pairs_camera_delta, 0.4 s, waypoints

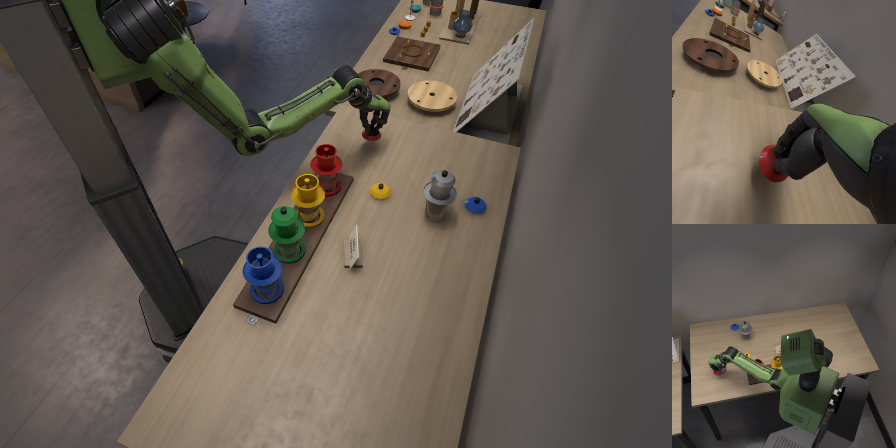R 107 -290 1314, 0 64 77, 83 -43 36, 6, tips 15 34 124, 24 54 126, 7 57 125, -10 42 58. Base. Camera 900, 0 -64 -77

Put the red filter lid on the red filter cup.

position x=+1 y=+0 z=+0 rotation rx=+0.4 ry=+0.3 rz=-0.3 grip=-6 thumb thumb_x=+1 thumb_y=+5 thumb_z=-2 index index_x=-1 index_y=-1 index_z=-1 middle middle_x=+0 middle_y=-3 middle_z=-1 ring ring_x=+0 ring_y=-1 ring_z=+1 | base forward=-36 left=+1 turn_left=-1.3
